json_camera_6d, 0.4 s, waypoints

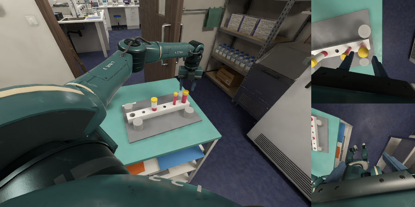R 312 -13 5, 0 73 68, 74 46 -49, 110. L 172 -86 676, 0 73 68, 100 6 -7, 53. Base. Head 42 43. Camera 548, 0 -73 -68
{"right": {"position": [0.312, -0.013, 0.005], "rotation": [0.670, -0.505, 0.544, 0.743, 0.457, -0.490], "gripper": 0.110}, "left": {"position": [0.172, -0.086, 0.676], "rotation": [0.088, -0.681, 0.727, 0.996, 0.058, -0.067], "gripper": 0.053}, "base": [0.000, 0.000, 0.000], "head": [0.734, 0.750]}

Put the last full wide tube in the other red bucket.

{"right": {"position": [0.313, -0.013, 0.005], "rotation": [0.670, -0.505, 0.544, 0.742, 0.457, -0.490], "gripper": 0.110}, "left": {"position": [0.172, -0.061, 0.706], "rotation": [0.092, -0.680, 0.728, 0.996, 0.061, -0.070], "gripper": 0.053}, "base": [0.000, 0.000, 0.000], "head": [0.732, 0.750]}
